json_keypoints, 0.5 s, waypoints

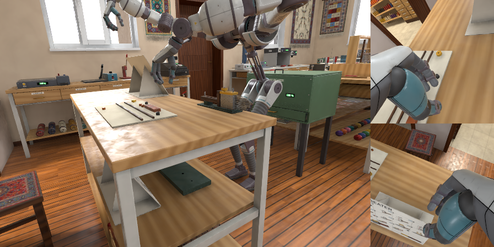R 853 -382 1300, -51 19 -84, 86 11 -50, 30, tips 21 33 153, 30 83 154, 6 83 154. L 763 282 950, -3 -1 -100, -75 66 2, 30, tips 22 -33 153, 33 -83 155, 9 -83 155. Camera 1108 1272 1034, -39 -88 -29, -91 42 -4
{"right": {"points": [915.1, -405.6, 1400.0, 832.1, -385.1, 1312.2, 874.7, -379.9, 1287.2], "thumb": [21.4, 32.9, 153.0], "index": [30.1, 82.7, 154.3], "middle": [6.3, 83.2, 154.4]}, "left": {"points": [767.3, 283.4, 1069.7, 744.3, 298.5, 950.2, 782.0, 265.4, 949.3], "thumb": [21.5, -32.8, 153.2], "index": [33.3, -83.3, 154.7], "middle": [8.7, -83.4, 154.8]}}

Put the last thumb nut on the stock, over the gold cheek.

{"right": {"points": [915.1, -405.9, 1398.9, 832.1, -385.3, 1311.1, 874.4, -380.1, 1286.2], "thumb": [21.4, 32.7, 153.0], "index": [30.0, 82.7, 154.3], "middle": [6.3, 83.3, 154.3]}, "left": {"points": [876.0, 137.5, 1022.0, 849.3, 139.7, 902.4, 899.0, 134.9, 901.6], "thumb": [21.6, -32.9, 153.2]}}
